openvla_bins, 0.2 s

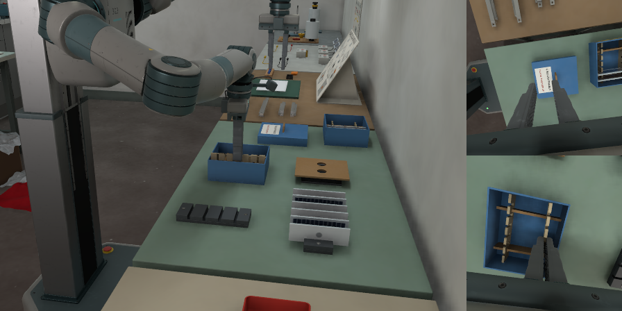R 12 -1 1297, -2 93 38, -10 37 -92, 4. L 147 -303 1600, -2 93 37, 99 7 -14, 30. Base. Camera 557, 2 -93 -38

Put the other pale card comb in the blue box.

128 132 130 128 131 129 0 128 128 128 128 128 128 60 128 128 128
